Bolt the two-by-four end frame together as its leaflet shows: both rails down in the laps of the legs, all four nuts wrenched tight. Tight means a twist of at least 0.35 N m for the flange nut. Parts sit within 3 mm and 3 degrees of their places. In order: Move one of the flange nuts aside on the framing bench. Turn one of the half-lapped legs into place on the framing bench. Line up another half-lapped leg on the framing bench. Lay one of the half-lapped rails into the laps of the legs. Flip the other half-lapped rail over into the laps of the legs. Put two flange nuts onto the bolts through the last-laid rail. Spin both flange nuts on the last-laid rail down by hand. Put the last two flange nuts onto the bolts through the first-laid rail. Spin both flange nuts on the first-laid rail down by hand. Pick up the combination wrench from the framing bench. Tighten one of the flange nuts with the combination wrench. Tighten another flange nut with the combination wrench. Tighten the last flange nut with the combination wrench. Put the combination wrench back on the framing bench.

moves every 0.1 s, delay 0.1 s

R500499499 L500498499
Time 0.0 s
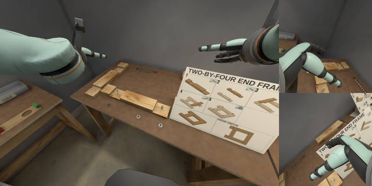C544 R556532318455541579586542528080t513490603i518589604m503590605e618512243 L456537338539543581590500457081t513510603i518411604m503411605e400496259

Lm500501500
Li498500500m500516499
Li496500500m500537488
Li496500500m501547468
Li497500500m502535463
hold
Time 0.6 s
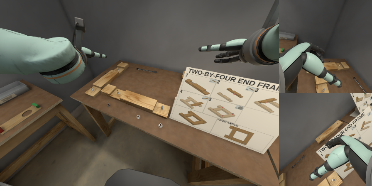C544 R556532318455541579586542528080t513490603i518589604m503590605e618512243 L456537338539543581590500457065t513510603i514411604m504455585e400496259

Lm501504488
Lm500502494
Lm500500496
L499499498m500500497
L499501498499500499500
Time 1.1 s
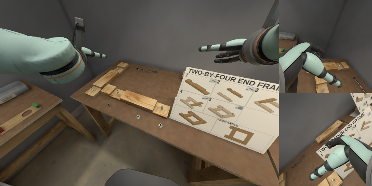C544 R556532318455541579586542528080t513490603i518589604m503590605e618512243 L456537338539543581590500457061t513511603i513411604m505464563e400496259

L498504498496499496500
L496507498493499494500e496503499
L495511497491499492500e494503497
L496513495489499489500e491505497
L498515493486499485500e489507497
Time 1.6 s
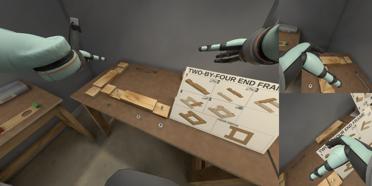C544 R556532318455541579586542528080t513490603i518589604m503590605e618512243 L454542337542548577590485460061t513511603i513411604m505463562e397498258

L500517491484499482500e488509497
L503517489483499479500e486511497
L508515488482500474500e485513497
L513511487481500470500e484514497
L517505485481499466500e484517498
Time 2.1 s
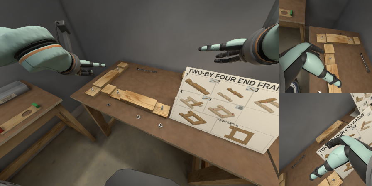C544 R556532318455541579586542528080t513490603i518589604m503590605e618512243 L457552331562548561574438473061t513511603i513411604m505463562e390503256

L521498486481499462500e483519499
L523489488481499459500e483521500
L523479491481497455500e484523501
L520469497481495452500e484526502
L514462503481492450500e485528503
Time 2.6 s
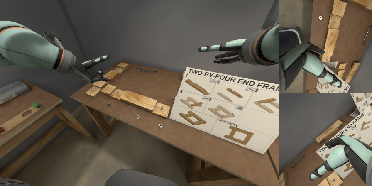C544 R556532319455541579586542528080t513490603i518589604m503590605e618512243 L470545325584509554507400507061t513511603i513411604m505463562e381514256

L505458510480490449500e486530505
L495457518479488449500e487531507
R500498498 L484460525477485450500e489533508
L477469530475484452500e491534510
L471481535472483455500e494533512
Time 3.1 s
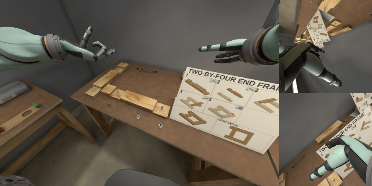C544 R556532318455541579586542528080t513490603i518589604m503590605e618512243 L467522337553467578421448531061t513511603i513411604m505463562e374529258

L468496537469483458500e496532512
L470511537467484462500e498531513
L475524533464486466500e502530516
L483535528462488470500e502529515
L491543521462491475500e505526516
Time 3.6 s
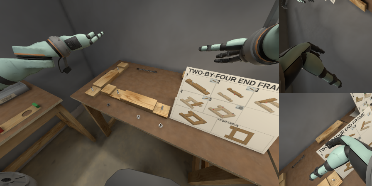C544 R556531318455541579587542528080t513490603i518589604m503590605e618512243 L450529357511505599405531509061t513511603i513411604m505463562e373545265

L498551514461493479500e505524514
L500560508458493484500e507523515
L498569502455492489500e507520513
L498572493455492493500e507516511
L499566485458494497500e507514510
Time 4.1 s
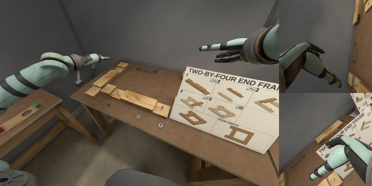C544 R556531318455541579587542528080t513490603i518589604m503590605e618512243 L448561363509567574420549465061t513511603i513411604m505463562e376558272

L502557478463497499500e507512510
L503546476468498500500e507511509
L500536478474499502500e506509507
L496528481480499504500e504506505
L493521486485498505500e503504504
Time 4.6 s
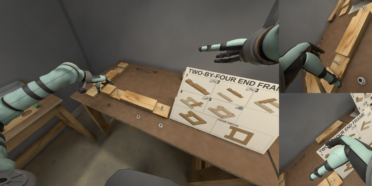C544 R556532318455541579586542528080t513490603i518589604m503590605e618512242 L448593351507598517425516436061t513511603i513411604m505463562e379565276

L492513491490498504500e502504502
L495507494494499503500
hold
hold
L500498499
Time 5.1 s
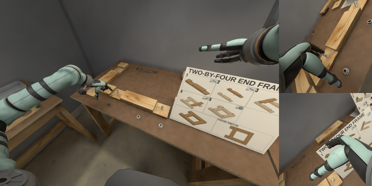C544 R556531318455541579587542528080t513490603i518589604m503590605e618512242 L445600346500600500426500433061t513511603i513411604m505463562e379566277

hold
L500499499t500497501i500503501
L500502499t500491501i500509501
L500508499t500489501i500511501
L500515499t500488500i500512500
L500519498t500489500i500512500
L500521498t500488500i500513500
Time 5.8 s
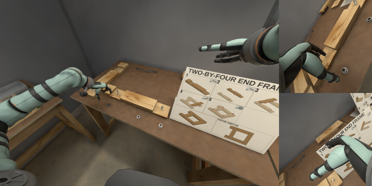C544 R556532318455541579586542528080t513490603i518589604m503590605e618512243 L445604346500600500426500433043t513499605i513423605m505463562e379568276

L500520499t500487500i500512500
L501514499t500492500i500506500m500500499
L501508498t500502500i499500500m500499500
Lt500499500i500502500m500500501
Lt500496499i500505499m500500501
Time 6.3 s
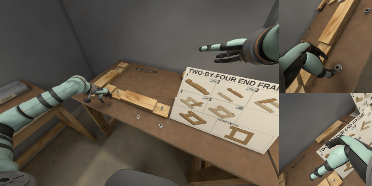C544 R556531318455541579586542528080t513490603i518589604m503590605e618512242 L445614346500600500426500433023t513486605i513437605m505463562e380574275

Lt501480496i502519495m500500498
Lt500498500i500500501m500500499
Lt500502501i500495502
Li499491502m500500501
L500497499
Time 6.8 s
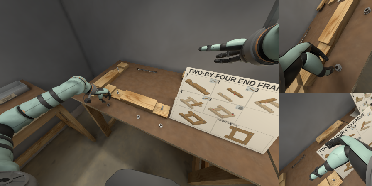C544 R556531318455541579586542528080t513490603i518589604m503590605e618512243 L445614345500600500426500433014t513480604i513442605m505463562e380574275

L500496498
hold
hold
L501502499500499501500
L501507499
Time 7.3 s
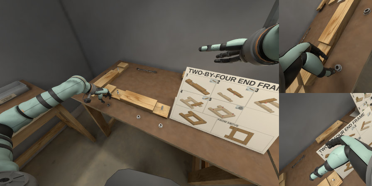C544 R556531318455541579586542528080t513490603i518589604m503590605e618512243 L445614345500600500426500433019t513482605i513439605m505463562e380573275

L500512499501498500500
L500515499501497500500
L500515499500497500500
L500513499
L500509499
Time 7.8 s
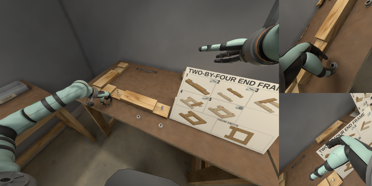C544 R556531318455541579586542528080t513490603i518589604m503590605e618512243 L445621345500600500429500430019t513482605i513439605m505463562e381577274

L500505499
hold
hold
hold
Lt500493500i500505500
hold
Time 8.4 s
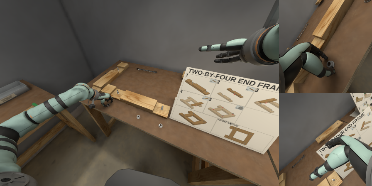C544 R556531318455541579586542528080t513490603i518589604m503590605e618512243 L445624345500600500429500430019t513482605i513439605m505463562e381579273

Li500505500
Lt500495500i500505500
Lt500495500i500505500
Lt500495500i500505500
Li500504500
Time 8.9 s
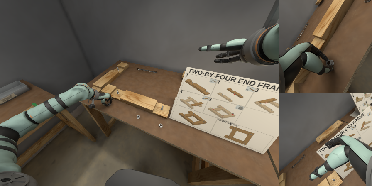C544 R556532318455541579586542528080t513490603i518589604m503590605e618512243 L445624345500600500429500430007t513474605i513446606m505463562e381579273

Lt500496498i501505498
Lt500492497i501509497m500500498
Lt501490497i502510497m500500497
hold
Lt501490497m500500497
Li501509497
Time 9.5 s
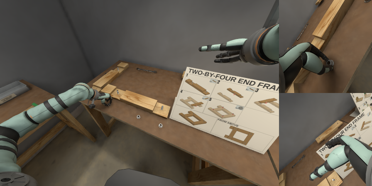C544 R556532318455541579586542528080t513490603i518589604m503590605e618512242 L445624345500600500429500430005t513473605i513448605m505463560e381579273

Lm500500497
hold
L500496499
L500493499m500500498
L501486499
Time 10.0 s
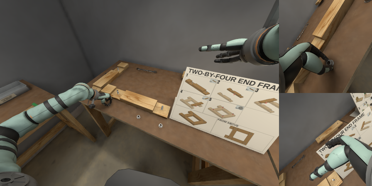C544 R556531318455541579586542528080t513490603i518589604m503590605e618512243 L445624345500600500429500430004t513472604i513448605m505463556e381579273

L501477498501500500500
L500470498504500500500m500500498
L500465498507500500500e494487497
L501465497509500500500
L501470497510500499500
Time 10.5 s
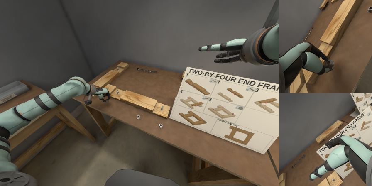C544 R556531318455541579586542528080t513490603i518589604m503590605e618512242 L445611345500600506429504430004t513472604i513448605m506463554e378572273

L500477498509500499500
L500485499506500500500
L500492499503500500500
hold
hold
